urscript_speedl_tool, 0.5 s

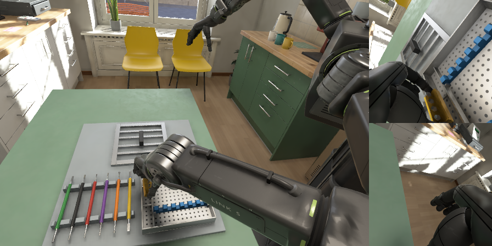R 80 220 794, 0 100 0, -83 0 56, 81, tips 13 -10 103, 18 89 104, 3 90 105, -11 90 102, -24 88 86. L -50 420 285, -24 96 -12, 27 -6 -96, 30, tips 13 -10 104, 13 -68 106, 5 -38 54, -8 -35 48, -18 -35 44. Base. Camera 481, 6 61 79, 100 -9 0

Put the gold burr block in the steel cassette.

speedl(in_tool([0.000, 0.000, 0.000, 0.00, 0.00, 0.00]), a=5) # right
rq_move(0) # right
set_thumb([0.000, 0.000, 0.000]) # right
set_index([0.000, 0.000, 0.000]) # right
set_middle([0.000, 0.000, 0.000]) # right
set_ring([0.000, 0.000, 0.000]) # right
set_little([0.000, 0.000, 0.000]) # right
speedl(in_tool([-0.004, -0.002, 0.006, 0.17, 0.19, 0.08]), a=5) # left
rq_move(206) # left
set_thumb([0.000, 0.000, 0.000]) # left
set_index([0.000, 0.000, 0.000]) # left
set_middle([0.000, 0.000, 0.000]) # left
set_ring([0.000, 0.000, 0.000]) # left
set_little([0.000, 0.000, 0.000]) # left
set_base([0.000, 0.000, 0.000])
